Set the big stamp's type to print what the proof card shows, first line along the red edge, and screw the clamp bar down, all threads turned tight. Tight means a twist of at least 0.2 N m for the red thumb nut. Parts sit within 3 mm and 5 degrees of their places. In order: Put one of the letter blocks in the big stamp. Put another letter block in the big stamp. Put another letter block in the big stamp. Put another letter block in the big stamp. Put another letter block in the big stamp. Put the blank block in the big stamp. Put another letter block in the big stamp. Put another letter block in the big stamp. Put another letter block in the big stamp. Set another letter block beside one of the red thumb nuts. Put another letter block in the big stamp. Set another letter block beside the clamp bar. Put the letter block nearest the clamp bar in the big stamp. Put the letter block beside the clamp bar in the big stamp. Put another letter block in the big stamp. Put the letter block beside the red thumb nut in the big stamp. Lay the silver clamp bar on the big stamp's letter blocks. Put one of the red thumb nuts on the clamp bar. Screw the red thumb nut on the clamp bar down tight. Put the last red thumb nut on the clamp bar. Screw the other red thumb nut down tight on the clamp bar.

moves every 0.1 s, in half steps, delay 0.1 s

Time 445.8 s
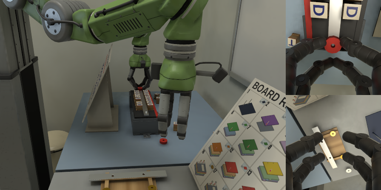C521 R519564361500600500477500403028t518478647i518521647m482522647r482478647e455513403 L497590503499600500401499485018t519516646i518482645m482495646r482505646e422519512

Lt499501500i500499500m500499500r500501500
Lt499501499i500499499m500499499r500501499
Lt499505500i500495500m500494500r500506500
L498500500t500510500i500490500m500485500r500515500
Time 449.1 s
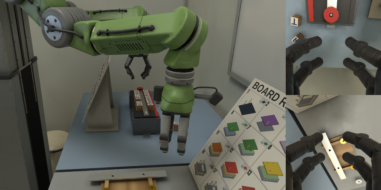C521 R520578369500600500477500403028t518478647i518521647m482522647r482478647e451517405 L495579512499600500401499485033t519524646i518475647m482476646r482524647e419513511

L520500503 B489500500
L524500503 B487500500
L526498503 B486500500
L526498503 B485500500
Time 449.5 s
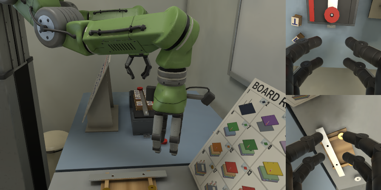C521 R516578368500600500477500403028t518478647i518521647m482522647r482478647e448517405 L495579512499600500401499485033t519524646i518475647m482476646r482524647e419514511

L530498505 B484500500
L532498505 B483500500
L532498505 B483500500
L530500505 B483500500
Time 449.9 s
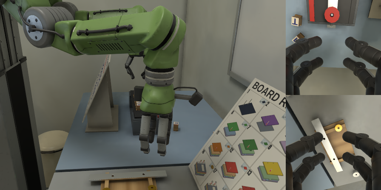C521 R509578367500600500477500403028t518478647i518521647m482522647r482478647e441517404 L495579512499600500401499485033t519524646i518475647m482476646r482524647e419514510

L530500505 B483500500
L532498503 B484499500
L530498503 B485499500
L528498503 B485500500
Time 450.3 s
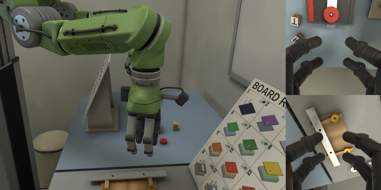C521 R502578367500600500477500403028t518478647i518521647m482522647r482478647e434517403 L495579512499600500401499485033t519524646i518475647m482476646r482524647e419514510

L526500503 B486500500
L522498505 B487500500
L518498505 B489500500
L516498503 B491500500
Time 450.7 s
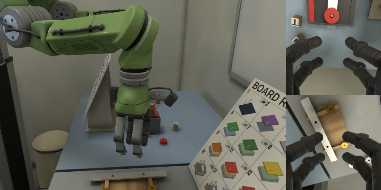C521 R496578366500600500477500403028t518478647i518521647m482522647r482478647e427517402 L495579512499600500401499485033t519524646i518475647m482476646r482524647e419514509

L514500503 B493500500
L512500503 B494500500
hold
B498500500
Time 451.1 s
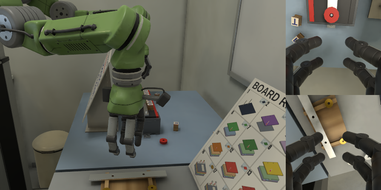C521 R493578365500600500477500403028t518478647i518521647m482522647r482478647e425517402 L495579512499600500401499485033t519524646i518475647m482476646r482524647e419514509

L498498500
hold
hold
hold
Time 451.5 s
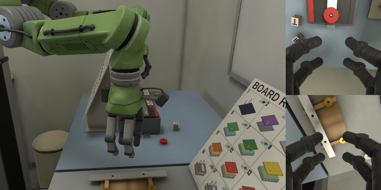C521 R493578365500600500477500403028t518478647i518521647m482522647r482478647e425517402 L495579511499600500401499485033t519524646i518475647m482476646r482524647e418513509

R524496499498482498500t500504500i500497500m500496500r500504500
R550494496498462496500t500507498i500490497m500490497r500509497
R568492493498450496500t500501500i500498500m500498500r500502500
R570492493496448496500t500503499i500495499m500495499r500505499
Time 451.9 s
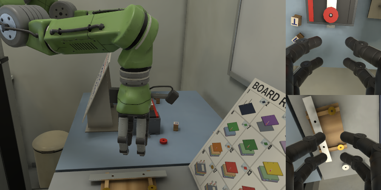C521 R502578364502600499499499400017t518483646i518516645m482516645r482484645e431516399 L495579511499600500401499485033t519524646i518475647m482476646r482524647e418513509

R572494495496448494500t500510497i500486495m500486495r500514495
R568496501498458494500t500501500i500498500m500498500r500501500
R545504524500498496500t500497502i500506502m500506502r500495502
R522514551500542498500
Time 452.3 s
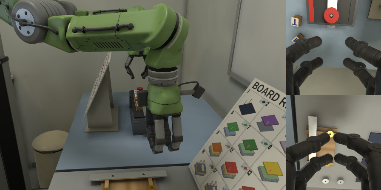C521 R516578365504600499522498403012t518485646i518512645m482513645r482487645e441514396 L495579511499600500401499485033t519524646i518475647m482476646r482524647e418513509

R507522566500568498500r500495502
R503522568500576498500t500499500
R501524568500578500500
R501526568502576502500
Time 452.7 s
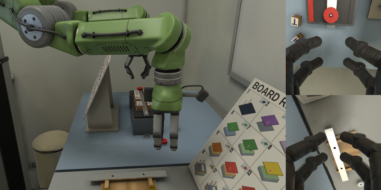C521 R517582377503600497478497403019t518482647i518518646m482518646r482482647e441517400 L495579511499600500401499485033t519524646i518475647m482476646r482524647e418513509

R503526568502576500500
R503526566502578500500
R503522566502578500500
R501522566504576500500
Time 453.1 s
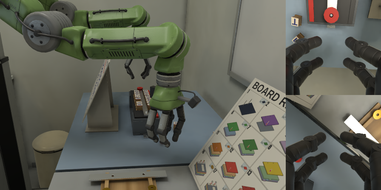C521 R518588393500600496425498434020t518482646i518518646m482518646r482482647e441521406 L495579511499600500401499485033t519524646i518475647m482476646r482524647e418513509

R501524568504576498500
R503524566502576498500
R501524566502578498500
R501524566502578498500
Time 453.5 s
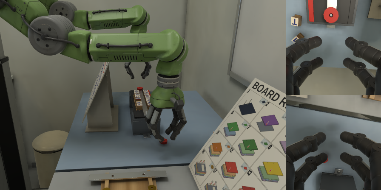C521 R519594407499600498402499483020t518482646i518518646m482518646r482482647e442523409 L495579512499600500401499485033t519524646i518475647m482476646r482524647e418513509

R503524566502576498500
R503526564502574498500
R500532550502558498500
R499536532502538498500
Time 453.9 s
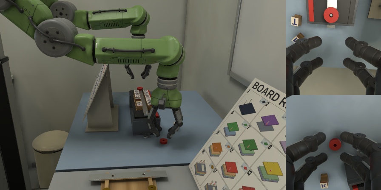C521 R520599419500600499404500528020t518482646i518518646m482518646r482482647e443525412 L495579512499600500401499485033t519524646i518475647m482476646r482524647e418513509

R497524514502518498500
hold
hold
R498498500500500500500
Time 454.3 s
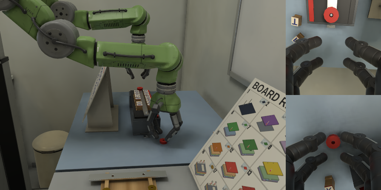C521 R519603421500600500408500540020t518482646i518518646m482518646r482482647e444526414 L495579512499600500401499485033t519524646i518475647m482476646r482524647e418513509

hold
hold
R500512500
R500524500
R500526500
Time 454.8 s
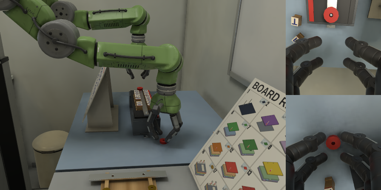C521 R520605422500600500408500540020t518482646i518518646m482518646r482482647e444526414 L495579512499600500401499485033t519524646i518475647m482476646r482524647e418513509

R498518500
R498508500
hold
hold
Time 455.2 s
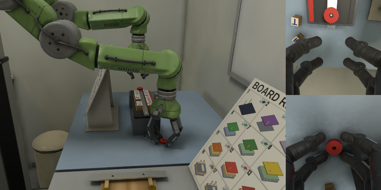C521 R520608421500600500408500540020t518482646i518518646m482518646r482482647e445526414 L495579511499600500401499485033t519524646i518475647m482476646r482524647e418513509

Rt500505500i500495500m500495500r500505500
hold
Rt500505500i500495500m500495500r500505500
Rt500505500i500495500m500495500r500505500
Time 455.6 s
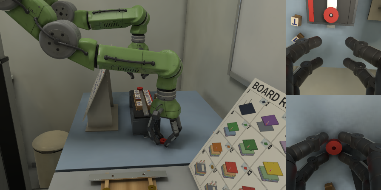C521 R520608421500600500408500540010t518487646i518514647m482514646r482486647e445526414 L495579512499600500401499485033t519524646i518475647m482476646r482524647e418513509

Rt500505500i500495500m500495500r500505500
Rt500505500i500495500m500495500r500505500
Rt500505500i500495500m500495500r500505500
Rt500504500i500495500m500495500r500505500
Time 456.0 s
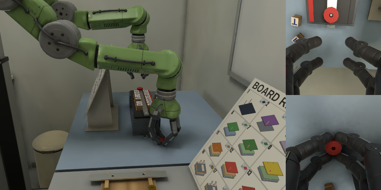C521 R520608421500600500408500540000t518493647i518508647m482508647r482491647e445526414 L495579512499600500401499485033t519524646i518475647m482476646r482524647e418513509

R498494500t500501499i500498499m500498499r500502499
R498484500500498500500t500505498i500492497m500492497r500508497
R500468502500480500500t500508497i500488495m500489495r500511495
R498454502500454500500t500508497
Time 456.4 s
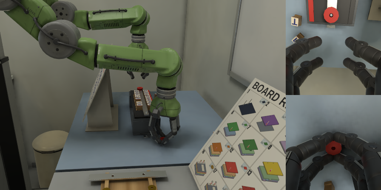C521 R520605422500600500406500535000t518494647i518506647m482506646r482494646e444526414 L495579512499600500401499485033t519524646i518475647m482476646r482524647e418513509

R496446502500428500500
R494442504500410500500
R494444508500398500500
R491448512500394500500
